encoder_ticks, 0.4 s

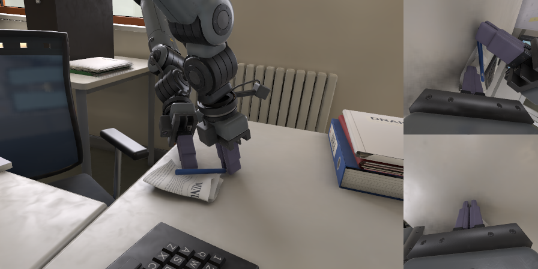R joints 71 5 -121 56 -32 -1 -77, 579 -6 19, 24 27 -93, 69 -72 -3, 6. L joints 47 25 -102 72 4 3 -34, 499 -27 16, 38 -75 -54, 25 -48 84, 0. Torso joints 470. Base. Camera 599 -557 291, -14 92 -36, 98 18 7
2860,2107,668,2680,1684,2033,1171,6,2583,2338,883,2870,2095,2077,1660,0,470,0,0,2048

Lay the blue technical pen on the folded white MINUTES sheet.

2873,2151,689,2739,1702,2021,1182,4,2583,2338,882,2870,2094,2075,1659,0,469,0,0,2048
